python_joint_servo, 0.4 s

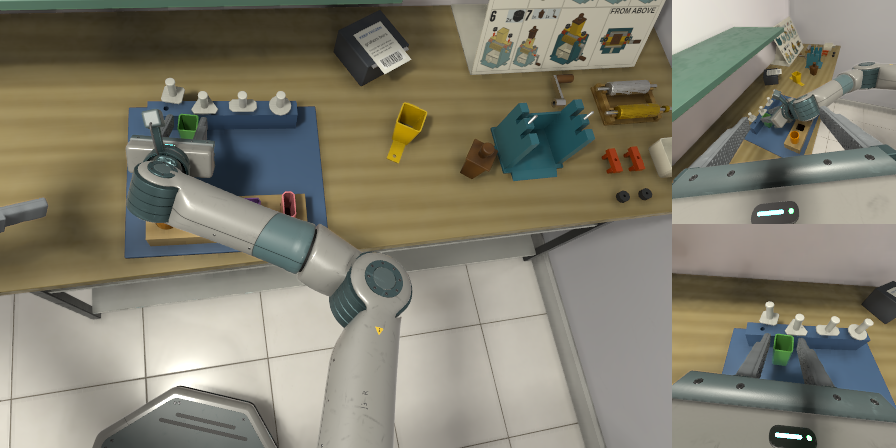R joints 72 4 -82 92 -157 81 73, 738 139 942, 76 17 -63, 22 -98 0, 49. L joints 58 63 -13 142 -91 79 33, 491 230 1219, 64 -57 -51, -65 -76 4, 128. Torso joints 689. Base. Camera 318 -108 1773, 34 -7 -94, 22 -96 16
right.servo_j([1.254, 0.071, -1.427, 1.603, -2.742, 1.422, 1.282])
right.gripper.move(0.049)
left.servo_j([1.016, 1.103, -0.225, 2.481, -1.586, 1.375, 0.570])
left.gripper.move(0.128)
torso.move(0.689)
base.move(0.000, 0.000, 0.000)

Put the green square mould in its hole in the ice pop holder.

right.servo_j([1.240, 0.058, -1.473, 1.516, -2.760, 1.331, 1.298])
left.servo_j([1.013, 1.104, -0.223, 2.483, -1.588, 1.374, 0.570])
